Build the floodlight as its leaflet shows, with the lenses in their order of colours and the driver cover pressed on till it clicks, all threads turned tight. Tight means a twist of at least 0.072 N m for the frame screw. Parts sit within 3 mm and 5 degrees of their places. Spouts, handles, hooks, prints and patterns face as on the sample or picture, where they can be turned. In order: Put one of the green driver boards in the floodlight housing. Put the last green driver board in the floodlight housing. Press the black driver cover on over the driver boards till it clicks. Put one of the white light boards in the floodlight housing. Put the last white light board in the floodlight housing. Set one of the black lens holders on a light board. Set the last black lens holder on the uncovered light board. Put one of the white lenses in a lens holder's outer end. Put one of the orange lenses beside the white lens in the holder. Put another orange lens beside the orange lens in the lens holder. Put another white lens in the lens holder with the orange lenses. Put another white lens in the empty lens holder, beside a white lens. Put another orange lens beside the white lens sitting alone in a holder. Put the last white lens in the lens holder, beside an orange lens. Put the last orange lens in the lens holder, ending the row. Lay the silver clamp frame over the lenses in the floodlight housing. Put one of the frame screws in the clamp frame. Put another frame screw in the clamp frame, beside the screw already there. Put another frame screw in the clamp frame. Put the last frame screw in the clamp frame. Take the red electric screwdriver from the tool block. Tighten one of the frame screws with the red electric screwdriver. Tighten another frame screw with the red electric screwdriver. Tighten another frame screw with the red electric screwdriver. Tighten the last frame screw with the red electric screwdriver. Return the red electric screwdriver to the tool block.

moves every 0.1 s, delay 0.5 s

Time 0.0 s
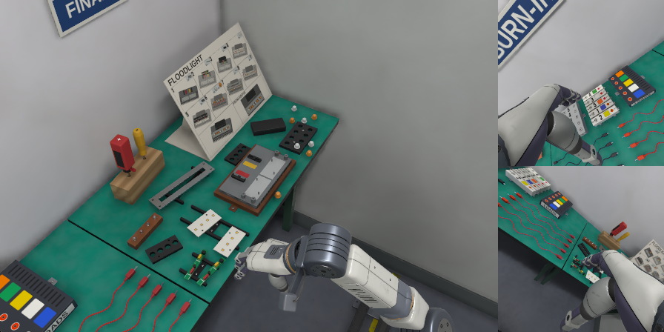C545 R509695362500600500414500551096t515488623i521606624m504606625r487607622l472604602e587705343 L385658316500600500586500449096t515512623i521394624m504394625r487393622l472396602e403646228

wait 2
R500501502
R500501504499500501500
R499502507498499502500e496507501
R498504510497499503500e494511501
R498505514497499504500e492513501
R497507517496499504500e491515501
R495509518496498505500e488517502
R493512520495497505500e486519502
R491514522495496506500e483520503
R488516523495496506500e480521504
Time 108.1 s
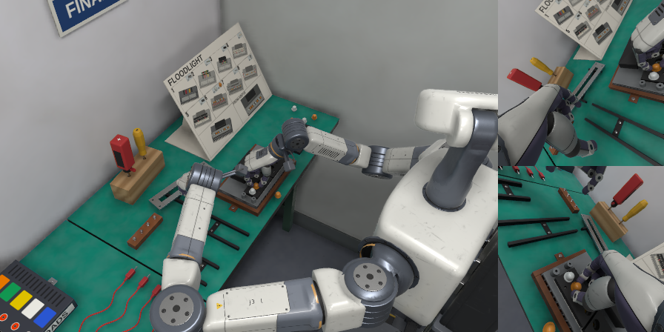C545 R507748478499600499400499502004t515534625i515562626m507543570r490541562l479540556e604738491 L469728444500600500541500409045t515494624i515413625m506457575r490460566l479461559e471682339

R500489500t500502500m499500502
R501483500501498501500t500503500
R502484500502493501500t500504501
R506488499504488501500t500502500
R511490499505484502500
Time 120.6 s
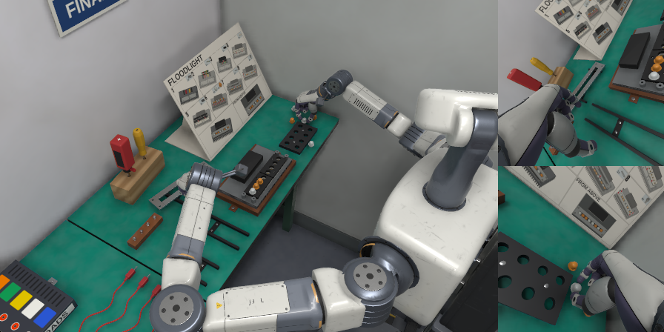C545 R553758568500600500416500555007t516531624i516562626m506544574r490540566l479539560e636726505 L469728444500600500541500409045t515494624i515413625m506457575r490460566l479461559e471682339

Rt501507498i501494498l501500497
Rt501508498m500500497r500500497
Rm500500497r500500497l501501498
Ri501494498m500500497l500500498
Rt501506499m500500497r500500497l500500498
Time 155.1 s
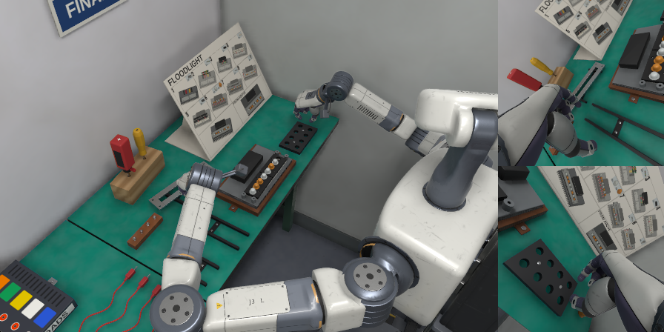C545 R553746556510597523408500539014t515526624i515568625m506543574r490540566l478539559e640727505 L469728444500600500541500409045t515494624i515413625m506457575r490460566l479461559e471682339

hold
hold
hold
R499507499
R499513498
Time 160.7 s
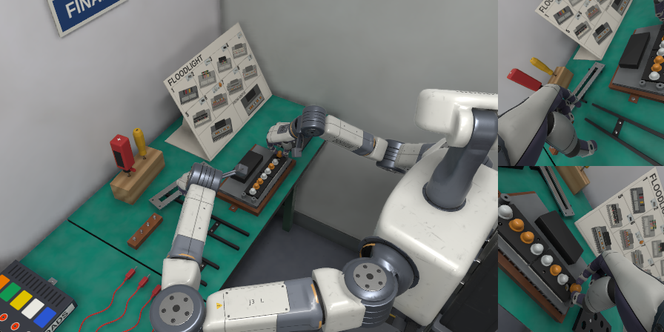C545 R526745509510597523407501536004t515532624i516559626m507544569r490541561l479540556e616736496 L469728444500600500541500409045t515494624i515413625m506457575r490460566l479461559e471682339

R500508500
R500506500
hold
hold
R500501500t500502499
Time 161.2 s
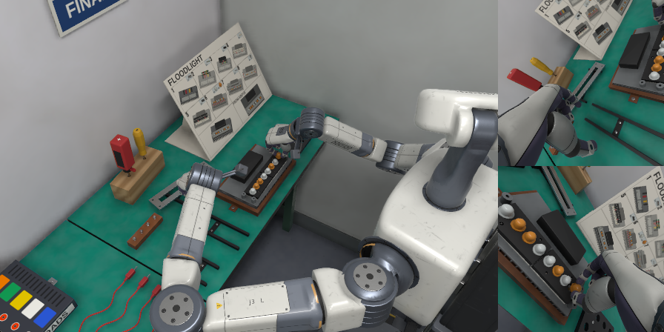C545 R525746509510597523407501536004t516532624i516559625m507544570r490540562l479540556e616737496 L469728444500600500541500409045t515494624i515413625m506457575r490460566l479461559e471682339

R500502500t500501500i500499500
R500501500t500499500i500501500
Rt500497500i499504500
Rt500494500i499506500
Rt500493500i499508500m500500502r500500502l500500501
Rt500493500i500508500l500500502
Rt500495500i500507500r500500502l500499502
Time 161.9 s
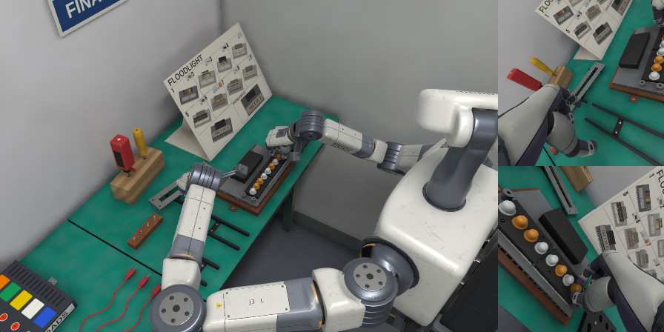C545 R525748509509597524407500536004t516532624i516559625m507544570r490540562l479540556e617738495 L469728444500600500541500409045t515494624i515413625m506457575r490460566l479461559e471682339

Ri500505500m499500502r500500502l500500501
R500496500t500501500l500500501 L497502506500499500500
R500488500t500502500m500500502l501500501 L492504516500496500500
R500483503500498501500t500503500i500499500m500500501 L485509529500493500500
R500485507501494504500i500497500 L481512539501491501500
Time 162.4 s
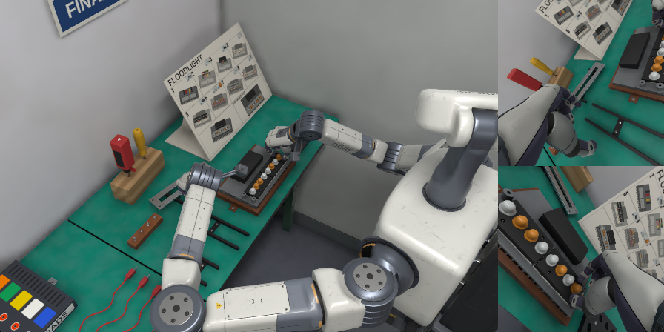C545 R525748509510597524407501536014t515526624i515566625m507544571r490540564l478540557e617738495 L469728444500600500541500409045t515494624i515413625m506457575r490460566l479461559e471682339

R501488513502490507500 L478516545501489501500
R502491519503486509500 L477517547501488501500e504507549
R503493524503483511500e529497505 L477519546501488501500e507506550
R502495526503482511500 L478521545501489501500e510508550
R502497526502483511500 L479525543501489501500e513510550
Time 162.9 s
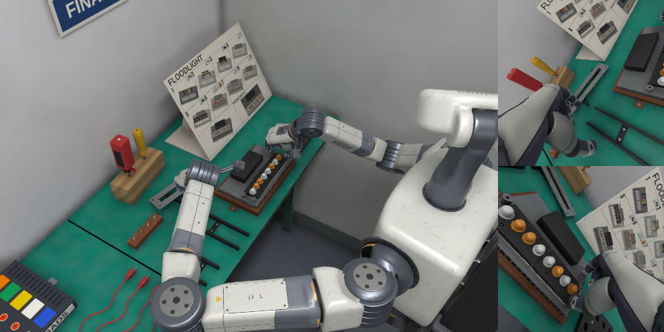C545 R525745509509597524406500535017t515525624i515571625m506544574r490540566l479540559e616737496 L466729449500600500546500411045t515494624i515413625m506457575r490460566l479461559e471683345

R502497526502483511500 L480529540501489501500e517514547
R502498526503483512500 L483531532501489501500e517515541
R502498526503483512500 L490529521501491501500
R502499526503483511500 L495521510
R502498527503483511500 L498510504500498501500
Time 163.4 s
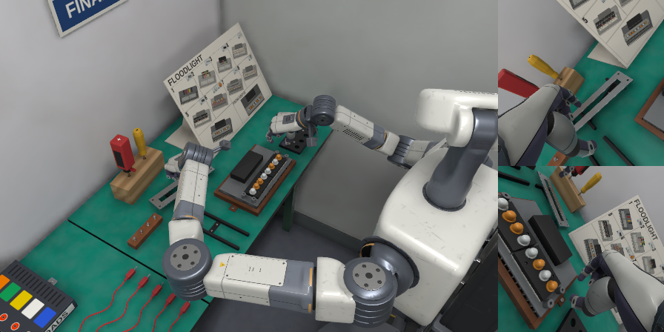C545 R525740520486595527402483508014t515526624i515568625m506544574r490540566l479539559e630734500 L453739474500600501563501422045t515494624i515413625m506457575r490460566l479461559e474688373

R501499527503483511500 L499503501500499501500
R502499528503482512500 L500500500
R501500527503482512500
R501501527503483511500
R500500524503484510500
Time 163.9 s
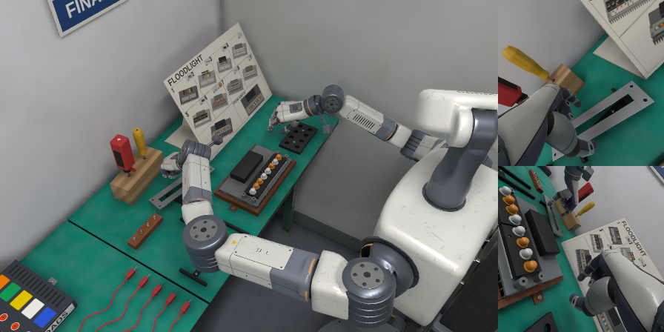C545 R525739532463590524408467482014t515526624i515568625m506544574r490540566l479539559e637731502 L448751486499600502573502432045t515494624i515413625m506457575r490460566l479461559e480694386

R500500520503487508500
R500500512502492506500
R500500505501496502500
hold
L500500500
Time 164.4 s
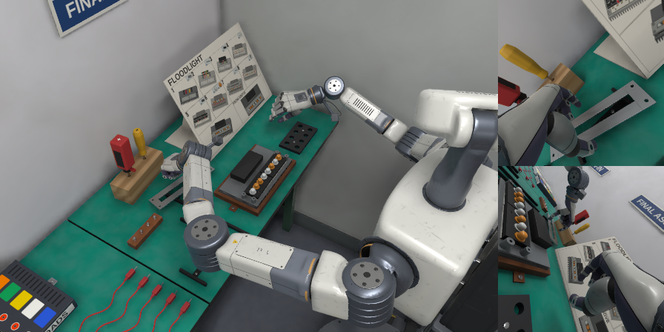C545 R525738546439578512427450453014t515526624i515568625m506544574r490540566l479539559e629729504 L447752486498600502573503432045t515494624i515413625m506457575r490460566l479461559e480694386

hold
hold
hold
L501506500
L501512501
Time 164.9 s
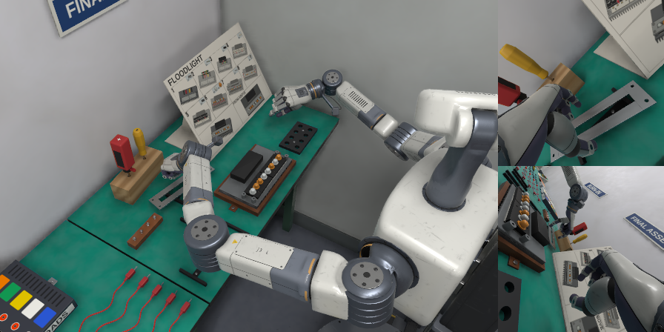C545 R524738550433574507436447444014t515526624i515568625m506544574r490540566l479539559e624728505 L447752486498600502573503432045t515494624i515413625m506457575r490460566l479461559e480694386

L501516501
L500513501
L500508500
L500503499
hold
Lt500496500i500506500
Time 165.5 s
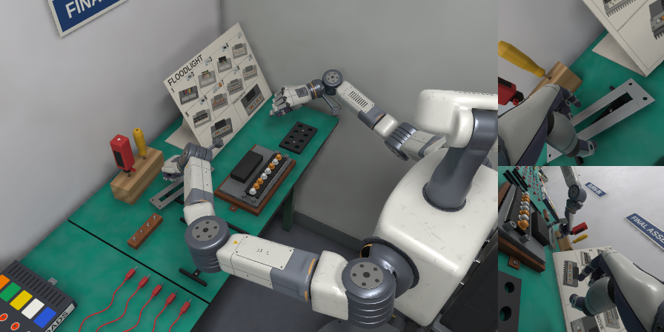C545 R525738550433574507436447444014t515526624i515568625m506544574r490540566l479539559e624728505 L447755486498600502573503432045t515494624i515413625m506457575r490460566l479461559e481695387

hold
Lt500496500i500506500
Lt500496500i500505500
Lt500496500i500505500
Lt500496500i500505500
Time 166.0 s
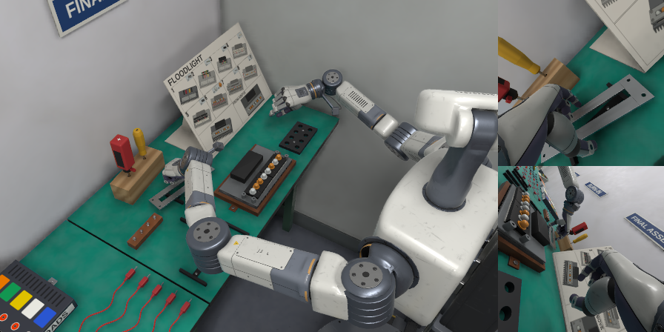C545 R525738550433574507436447444014t515526624i515568625m506544574r490540566l479539559e624728505 L447758486498600502573503432044t515493624i515414625m506457575r490460566l479461559e481697387

Lt500499500i500502500
Lt501494500i501506500m500500498r500500498l500500499
Lt501490499i502510499m500500497r500500497l500500497
Lt500489499i501511499m500500497
Lt500487499i501512499m500500497r500500497
Li500513498m500500497r500500497l501499498
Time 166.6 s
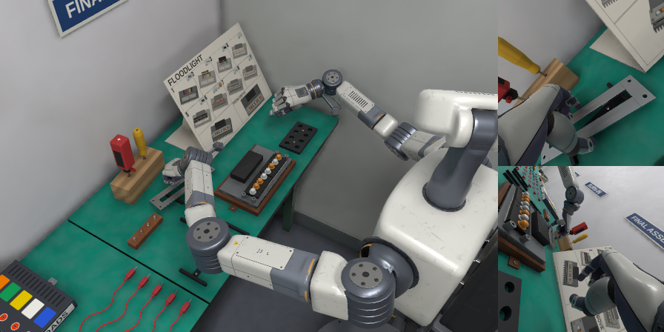C545 R525738550433574507436447444014t515526624i515568625m506544574r490540566l479539559e624728505 L447758486498600502573503432035t515489624i515421625m506457574r490460566l479461559e481697387

Lm500500497l501499498
Lt501488499m500500497r500500497l501499498
Lm500500497l500500498
Lm500500497r500499497l500500498
L500497500
L500493501i502512499m500500497r500499498l500499498
L504485501
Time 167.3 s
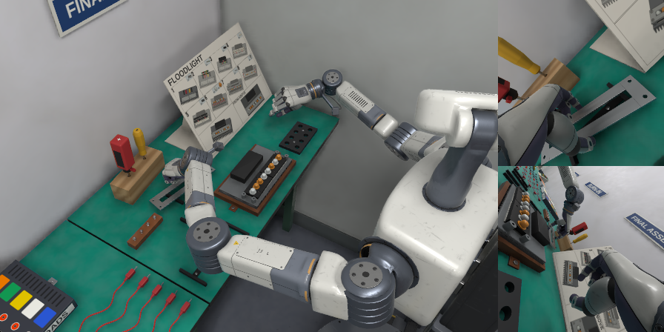C545 R525738550433574507436447444014t515526624i515568625m506544574r490540566l479539559e624728505 L447758486498600502573503432034t515488625i514422625m506456569r490460561l479460555e481697387

L511476501501498500500
L523471501500497500500m500499499r500499499l500499499
L539471502500496500500e497484500
L551476503500495499500e500487505
L558482504500495500500i501512498r500499499e503491509
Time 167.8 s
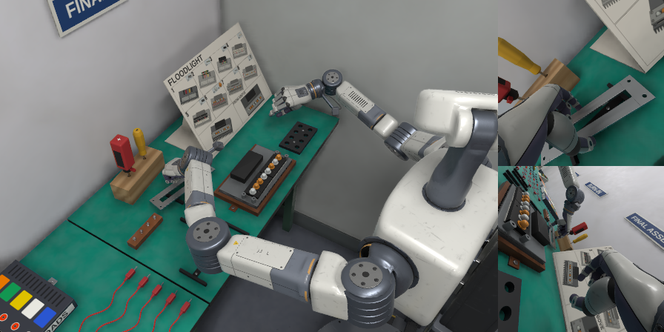C545 R524738550433574507436447444014t515526624i515568625m506544574r490540566l479539559e624728505 L447757486498600501573503432034t515488625i514422625m506456565r490459558l478459552e481697387

L560487504500495500500e506495514
L561491504499495500500e509496518
L558494503499495499500e511498520
L560497504499495499500e514499523
L560501503500495500500
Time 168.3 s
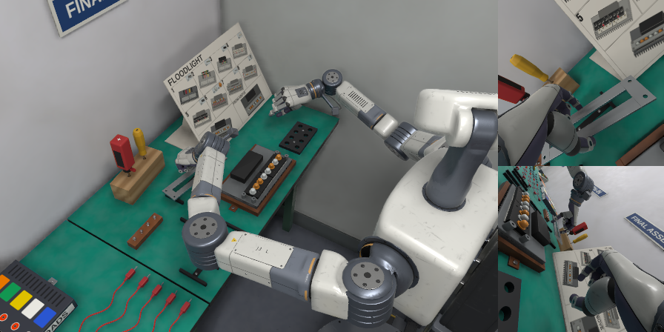C545 R524738550433574507436447444014t515526624i515568625m506544574r490540566l479539559e624727505 L461745487498600502577503436034t515488625i515422626m506455563r490458557l478458551e480691386

L560503504500495500500
L554507503500496500500
L541510503499497500500
L525510501499498500500
L511505500
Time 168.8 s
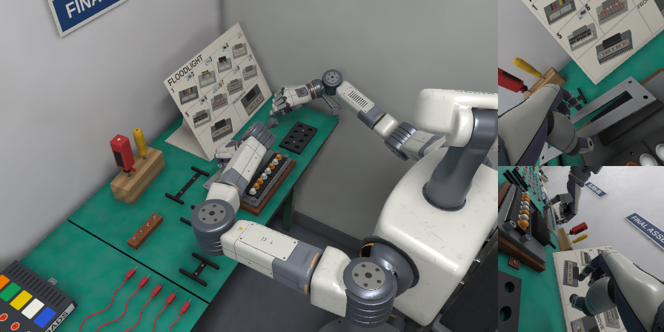C545 R524738550433574507436447444014t515526624i515568625m506544574r490540566l479539559e624727505 L494740489498600502583503444034t515488625i515422625m506455563r490457556l478458551e486689397

hold
R500500500
hold
hold
L499501501501500499500
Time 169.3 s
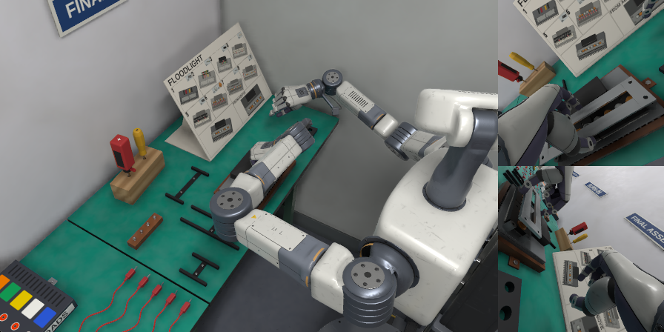C545 R525738550433574507436447444014t515526624i515568625m506544574r490540566l479539559e624727505 L514744490497600501586503449034t515488625i515422625m506455563r490457556l478458551e493693406

L498501502503500498500
L498502501
L499502500
L500504500
L500506500
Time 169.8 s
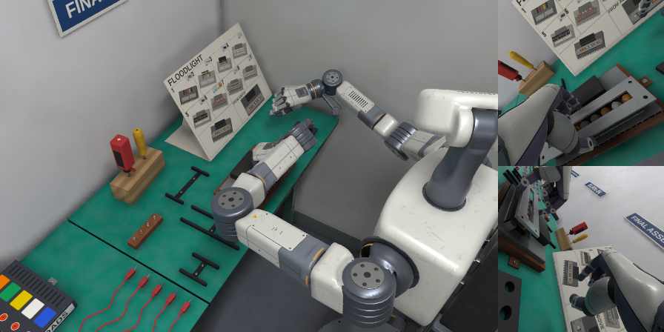C545 R525738551433574507436447444014t515526624i515568625m506544574r490540566l479539559e624727505 L515744490497600501586503449034t515488625i515422625m506455563r490457556l478458551e493693406

L500509500e501501501
L500509500
L500505500
L500502500
hold
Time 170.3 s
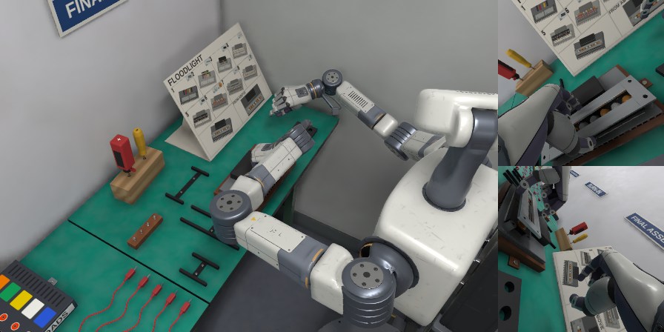C545 R525738550433574507436447444014t515526624i515568625m506544574r490540566l479539559e624727505 L514746491499600504586503449034t515488625i515422625m506455563r490457556l478458551e492695405

hold
L500501500t500494500i501506500
Lt500501500i500501500
Lt500502500i500498500
L500500500t500504500i500496500
hold
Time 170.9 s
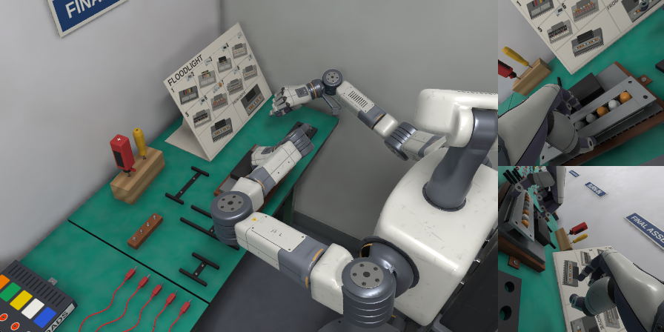C545 R525738550433574507436447444014t515526624i515568625m506544574r490540566l479539559e624727505 L514749491499600504586503449035t515488625i515422626m506455563r490457556l478458551e493695405

hold
Lt501500500i500496500
Lt500499500
Li500496500
L500494500i500495500
L500482500
L499474500i500495500
L500472500m500501503r500501502l500501501
L500479500i500500499m500500506r500503503l501502505
L501489500i500502500m500502507r500502506l500502503
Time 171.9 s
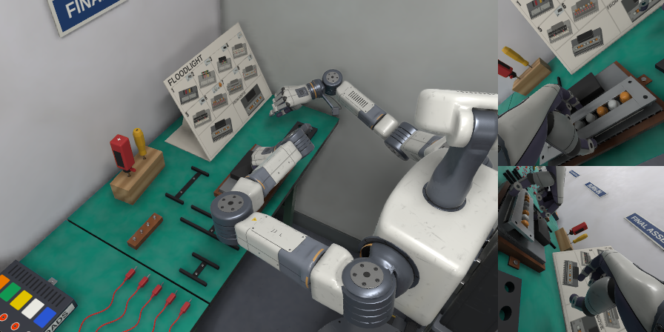C545 R525738550433574507436447444014t515526624i515568625m506544574r490540566l479539559e624727505 L514749491499600504586503449039t515492625i515419626m506455563r490457556l478458551e493696405

Lm500500506r500501504l501502506
Lm500500505r500500503
Lr500500502l501501504
L500500500t500499500m500500502r500500502
Lm500500501r500500502l500500502
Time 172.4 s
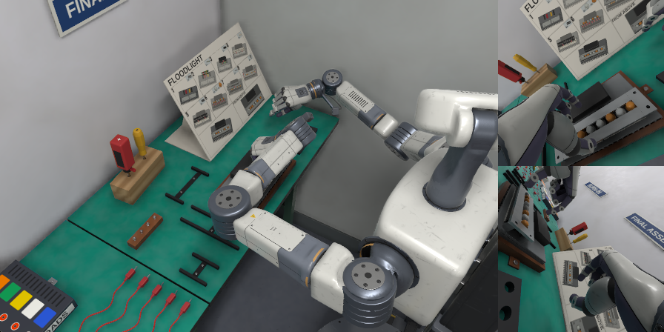C545 R525738550433574507436447444014t515526624i515568625m506544574r490540566l479539559e624727505 L514738491499600504586503449041t515491625i515415625m506456568r490460559l478460554e492690405

Lt500500499i500499500m500500501
Lt500505500i500493500
Lt500513500i500486500r500500501
Lt500518500i500482499
Lt500516499i500485498r500500502
Lt500510498
hold
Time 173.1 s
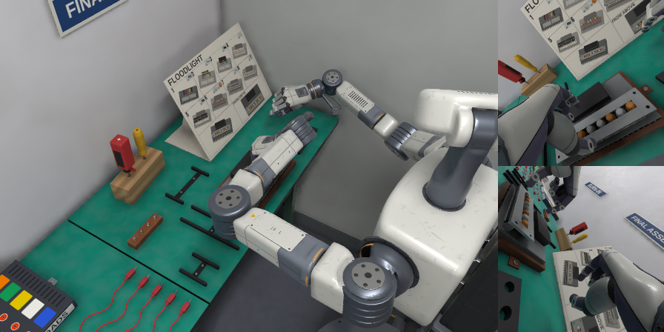C545 R525738550433574507436447444014t515526624i515568625m506544574r490540566l479539559e624727505 L514738491499600504586503449040t515491624i515415626m506456574r490460564l479461560e492691405

hold
hold
L487501495499504502500t500486501i500509501e492494492
L473502488498507505500t500483500i500512501
L457502481497511507500t500485497i500513500
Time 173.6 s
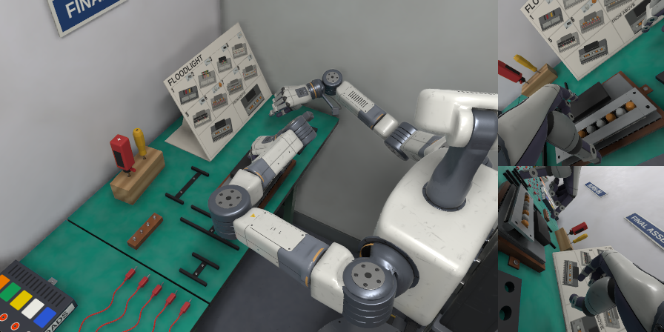C545 R525738550433574507436447444014t515526624i515568625m506544574r490540566l479539559e624727505 L514738491499600504586503449070t515511623i515395624m506456574r490460566l479461560e492691405

L452503477497513508500t500489492i500512491
L448504476496514509500t501488484i501513484
L447504476496514510500t501490486i501511484e477492459
L447505476496514510500t501489490i501510490e480489460
L447504476496514509500t501489496i501510497
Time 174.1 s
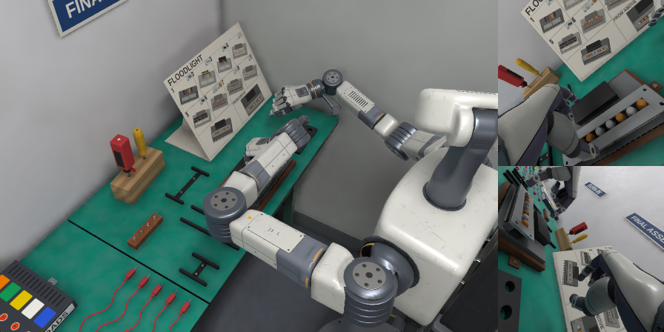C545 R525738551433574507436447444014t515526624i515568625m506544574r490540566l479539559e624727505 L508738488495600502582505444053t515499624i515406625m506456574r490460566l479461560e489689402

L448506476496514509500t501490499i501511499
L448505476497514509500t501490500i502511500
L448506476497514509500i501505500e490495460
L447507475496514510500t500496500i500504500e492494462
L447508475496514510500t500501500i500501500e495496466
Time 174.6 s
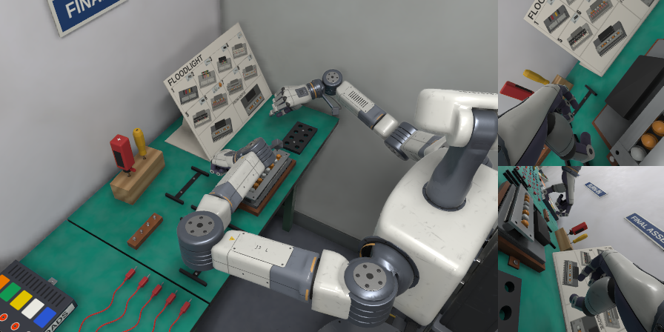C545 R525738551433574507436447444014t515526624i515568625m506544574r490540566l479539559e624727505 L481740476479598498565513425027t517482607i516425608m506456574r490460566l479461560e477686382

Re499500499 L448509476496514509500t499504499i500504499m500500499r500500499l500500499e496499469
L448510476497514509500t500501500i500501500m500500501r499500500l501500500e498498471
L450514476497514509500t500499499i500502499m499500500e499501476
L460514481497511508500t501496499i501503499m500500499r500500498l500500499e500500483
L471516485498509506500t500499500i500501500m500499500r500499500l499500500e500502490
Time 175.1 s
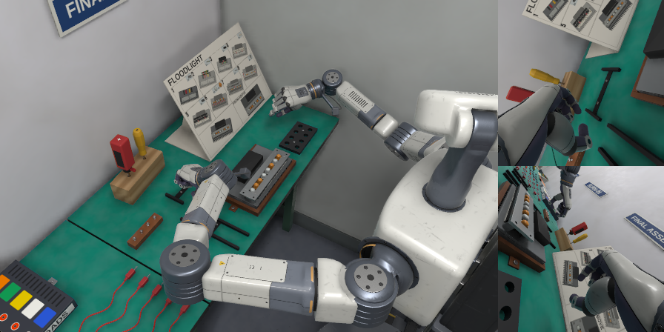C545 R525738550433574507436447444014t515526624i515568625m506544574r490540566l479539559e624728505 L454743463463593499542515411009t518470607i518436608m506456574r490460566l479461560e472683363

L486511493499505504500t500498499i500502499m500500499r500500499l500500499
L494503498t500499501i499498501m500500501r500500501l500500501
hold
hold
Li500499500
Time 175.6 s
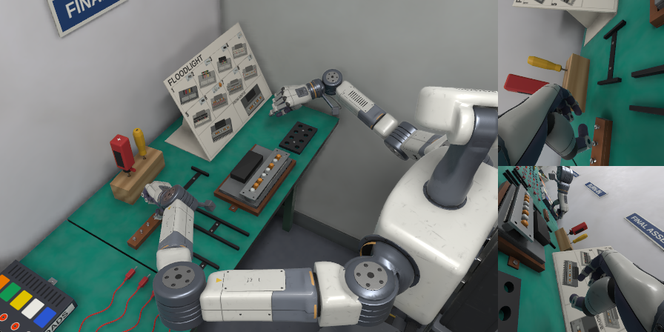C545 R525738550433574507436447444014t515526624i515568625m506544574r490540566l479539559e624727504 L430750452450586503518514403007t518470606i518440607m506456573r490460565l478461559e471683350

hold
hold
L501500501
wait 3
L500507499
L500513499
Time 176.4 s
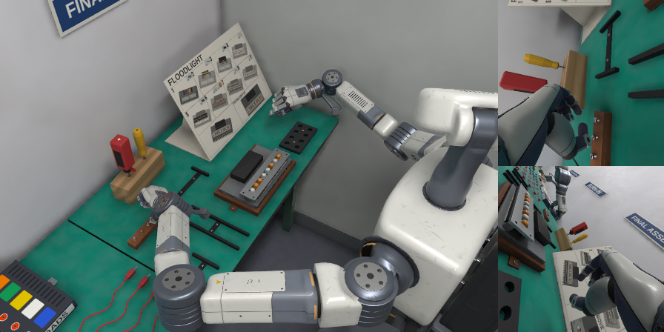C545 R525738550433574507436447444014t515526624i515568625m506544574r490540566l479539559e624727505 L428751451448586504516514402007t518469607i518437608m506457574r490460566l478461560e471684349

L500516499
L500513500500500499500
L501508500
hold
hold
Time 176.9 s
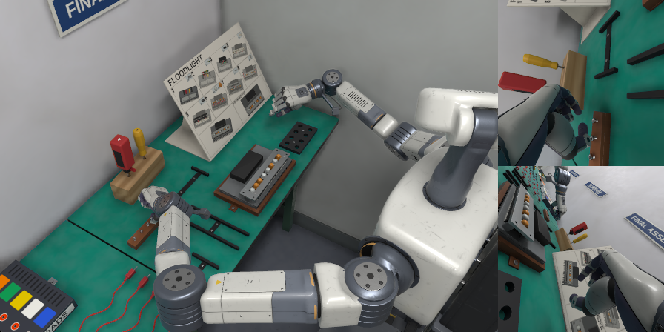C545 R525738550433574507436447444014t515526624i515568625m506544574r490540566l479539559e624727505 L429752451448586504516514402007t518469607i518437608m506457574r490460566l478461560e471684349

Lt500495500i501505500
hold
Li500505500
Li500505500
Lt500499500i500505500
Lt500499500i501505500
